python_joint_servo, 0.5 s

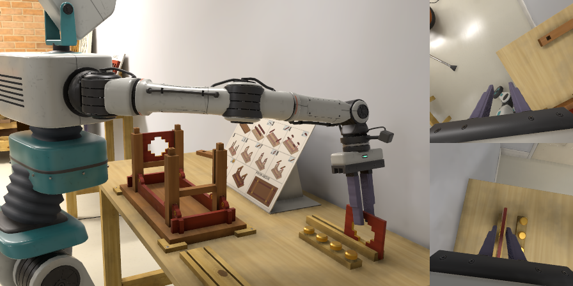R joints 89 55 -101 39 -96 82 -88, 507 -650 84, -7 -25 -97, -96 28 0, 26. L joints 102 95 -93 125 -86 97 -100, 309 420 159, 0 0 -100, 77 -64 0, 43. Torso joints 337. Base. Camera -432 -1102 494, 68 70 -22, 72 -69 1
right.servo_j([1.547, 0.952, -1.758, 0.673, -1.680, 1.433, -1.544])
right.gripper.move(0.026)
left.servo_j([1.776, 1.662, -1.631, 2.184, -1.506, 1.700, -1.738])
left.gripper.move(0.043)
torso.move(0.337)
base.move(0.000, 0.000, 0.000)

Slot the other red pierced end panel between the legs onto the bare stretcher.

right.servo_j([1.561, 0.957, -1.758, 0.681, -1.684, 1.446, -1.543])
right.gripper.move(0.000)
